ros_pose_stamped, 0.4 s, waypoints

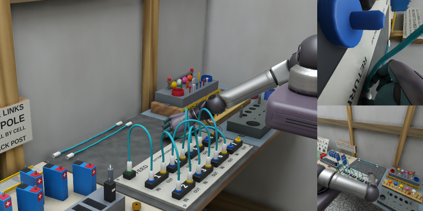R 612 -109 12, 73 -16 -67, 22 98 0, 11, tips 14 28 124, 15 65 125, 6 43 74, -10 40 66, -21 39 60. Base. Camera -197 1218 714, 51 -79 -35, -83 -55 3
pose: {position: {x: 0.6125, y: -0.1087, z: 0.0120}, orientation: {x: 0.102, y: 0.907, z: -0.045, w: 0.407}}
gripper: {position: 0.0110}
thumb: {thumb_x: 0.0143, thumb_y: 0.0282, thumb_z: 0.1244}
index: {index_x: 0.0151, index_y: 0.0654, index_z: 0.1252}
middle: {middle_x: 0.0065, middle_y: 0.0431, middle_z: 0.0738}
ring: {ring_x: -0.0098, ring_y: 0.0402, ring_z: 0.0659}
little: {little_x: -0.0211, little_y: 0.0390, little_z: 0.0597}
base: {forward: 0.0000, left: 0.0000, turn_left: 0.000}

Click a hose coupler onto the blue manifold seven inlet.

pose: {position: {x: 0.6124, y: -0.1086, z: 0.0116}, orientation: {x: 0.102, y: 0.907, z: -0.044, w: 0.406}}
gripper: {position: 0.0000}
thumb: {thumb_x: 0.0148, thumb_y: 0.0367, thumb_z: 0.1244}
index: {index_x: 0.0154, index_y: 0.0593, index_z: 0.1254}
middle: {middle_x: 0.0064, middle_y: 0.0432, middle_z: 0.0740}
ring: {ring_x: -0.0099, ring_y: 0.0401, ring_z: 0.0658}
little: {little_x: -0.0216, little_y: 0.0391, little_z: 0.0591}
